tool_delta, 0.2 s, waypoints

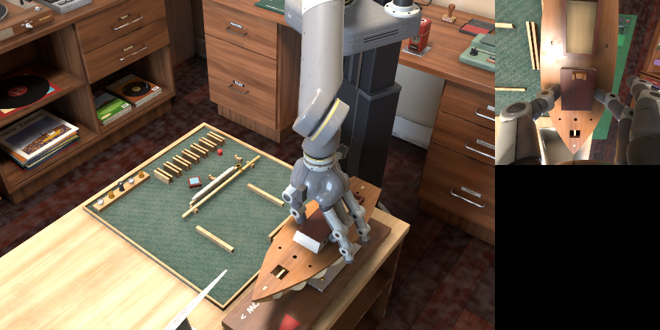R 128 817 770, 5 100 1, 76 -3 -64, 60, tips 0 -43 176, 30 95 176, 0 40 178, -30 94 176. Base. Camera 1806, -2 64 76, 100 2 0

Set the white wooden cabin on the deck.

R501500486500500500510t500495500i500516492m500505500r500517491
